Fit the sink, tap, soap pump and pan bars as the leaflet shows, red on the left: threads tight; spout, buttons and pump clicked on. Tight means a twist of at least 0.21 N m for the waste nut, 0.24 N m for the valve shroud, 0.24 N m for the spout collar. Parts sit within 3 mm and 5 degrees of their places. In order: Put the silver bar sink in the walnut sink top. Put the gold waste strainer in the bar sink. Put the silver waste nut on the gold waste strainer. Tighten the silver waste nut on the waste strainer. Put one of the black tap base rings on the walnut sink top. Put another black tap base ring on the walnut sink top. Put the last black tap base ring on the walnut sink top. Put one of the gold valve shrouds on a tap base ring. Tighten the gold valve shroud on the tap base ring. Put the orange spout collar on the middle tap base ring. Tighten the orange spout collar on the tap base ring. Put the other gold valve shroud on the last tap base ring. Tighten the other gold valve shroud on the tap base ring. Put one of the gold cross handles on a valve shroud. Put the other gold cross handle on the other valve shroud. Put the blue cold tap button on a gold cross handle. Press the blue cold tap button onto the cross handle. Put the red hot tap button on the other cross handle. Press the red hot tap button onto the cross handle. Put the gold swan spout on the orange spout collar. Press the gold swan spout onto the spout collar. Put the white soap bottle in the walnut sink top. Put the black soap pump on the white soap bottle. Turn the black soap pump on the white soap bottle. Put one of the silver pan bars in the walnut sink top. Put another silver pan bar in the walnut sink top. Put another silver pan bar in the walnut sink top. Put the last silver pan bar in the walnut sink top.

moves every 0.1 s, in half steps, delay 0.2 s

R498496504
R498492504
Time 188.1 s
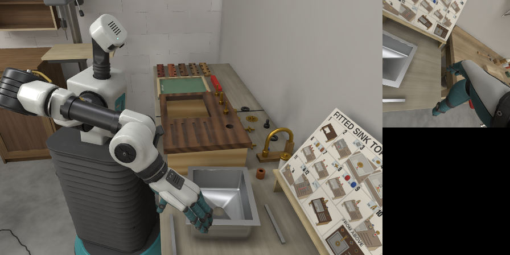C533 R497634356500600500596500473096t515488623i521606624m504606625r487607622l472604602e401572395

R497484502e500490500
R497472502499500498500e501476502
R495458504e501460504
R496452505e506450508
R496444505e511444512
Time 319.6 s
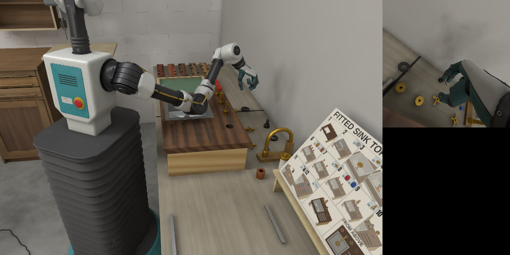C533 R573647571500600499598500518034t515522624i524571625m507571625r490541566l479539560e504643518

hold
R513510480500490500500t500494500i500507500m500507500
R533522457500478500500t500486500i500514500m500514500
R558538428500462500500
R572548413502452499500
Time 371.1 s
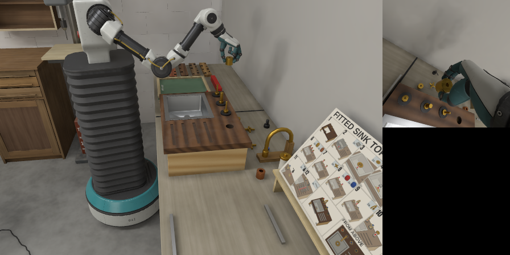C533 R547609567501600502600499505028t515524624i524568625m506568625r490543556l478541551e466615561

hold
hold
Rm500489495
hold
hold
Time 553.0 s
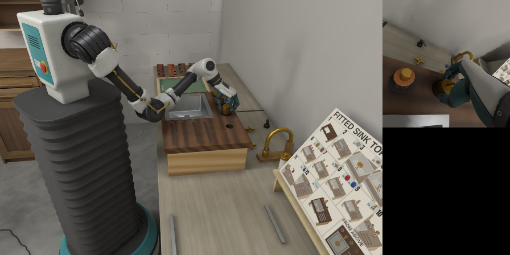C533 R543655531499600500599500484036t513521624i524573625m506572625r490542557l478542551e459636491

Ri500501500r500500503l501499505
Rl500499504
Rt501510501i500491501m500491501r500499506l500500505
R497496500500502500500t501507500i500497500m500497500r500500504
R496496498500504500500t502519495i499492498m500492497r499500501l501500500
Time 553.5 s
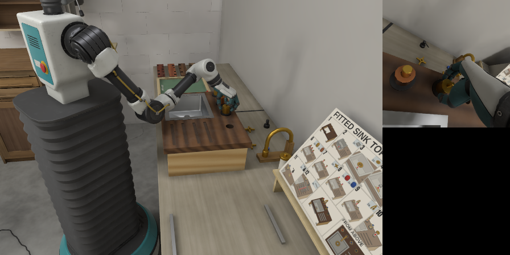C533 R543655531500600500599500488037t514520624i524572625m506572625r491541561l479539556e458636489

Rt504532488i498488495m499486493r500500497l501501497
R497496500500502500500t504536485i498484494m499483492r500500497
R500494500500502500500t504537485i498482494m499481492r500500497l501500498
R499494498500506500500r500500497l500500498
R499494498500514500500l500500498
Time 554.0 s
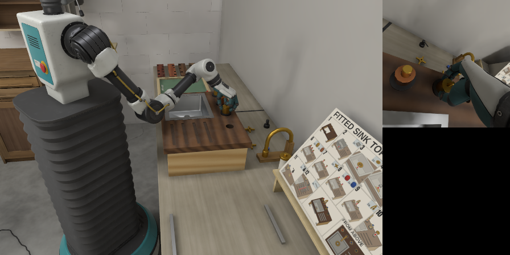C533 R543655531499600501599501486027t515526624i524567625m506569625r490540563l479540556e458636490

R497494500500520500500i497483495r500500497l500500498
R497494500500526500500
R499494498499530498500r500501498l500501498
R499494498499532498500
R498494497499532498500t510537484r499501499
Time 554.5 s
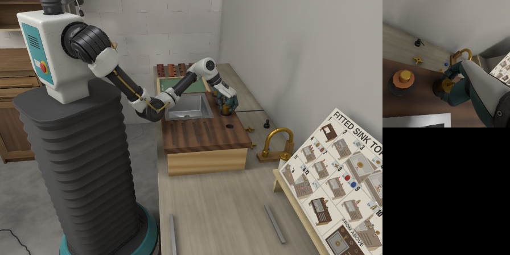C533 R543655531499600501597501474026t512526624i525566625m506568624r490540558l479540553e458635493

R498494497500532500500
R496494495498528501500t513537484m499480492r499501499l500501499
R496494495498522501500
R496494495500516500500t516537484r500501499
R496494495500514500500
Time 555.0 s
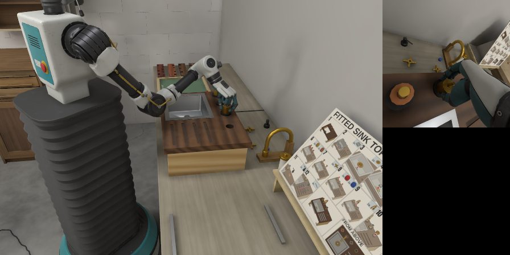C533 R543655532499600501587501451025t507526623i525564625m506569625r490541557l478541551e459633499

R495494496500514500500
R497496500500498500500t518537484r500501500
hold
Rt519538483
hold
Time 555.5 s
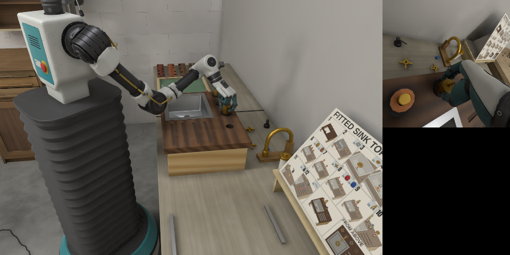C533 R543655532500600501584501445025t507526623i526564625m506569625r490542556l478542551e460632500

Rt519538483i495484494
Rt513526492i497489497m500486495
R497494500t503506499i499497499m500496499
R496492498t500499500i501501500m500501500
R497484500t500497500i500504500m500503500
R497472500t502493500i500507500m500506500r500500501l500500501
